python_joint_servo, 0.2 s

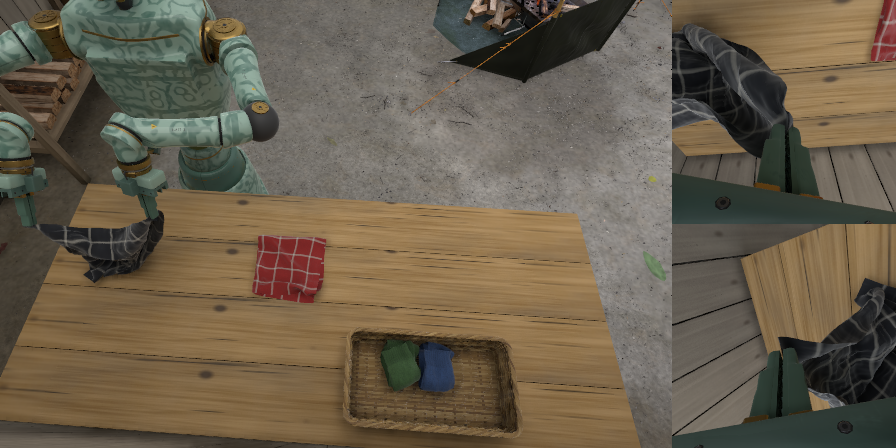R joints 102 45 -92 113 80 -90 10, 580 -184 1076, 67 0 -74, -74 0 -67, 1. L joints 97 29 -79 104 108 -115 92, 539 106 1077, 40 0 -92, 28 95 13, 2. Torso joints 330. Base. Camera 990 580 1900, -48 -2 -88, -6 100 1
right.servo_j([1.776, 0.784, -1.598, 1.979, 1.399, -1.578, 0.175])
right.gripper.move(0.001)
left.servo_j([1.691, 0.513, -1.376, 1.808, 1.878, -2.007, 1.599])
left.gripper.move(0.002)
torso.move(0.330)
base.move(0.000, 0.000, 0.000)

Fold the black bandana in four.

right.servo_j([1.831, 0.758, -1.573, 1.941, 1.482, -1.615, 0.154])
right.gripper.move(0.000)
left.servo_j([1.725, 0.536, -1.348, 1.806, 1.870, -2.031, 1.477])
left.gripper.move(0.000)
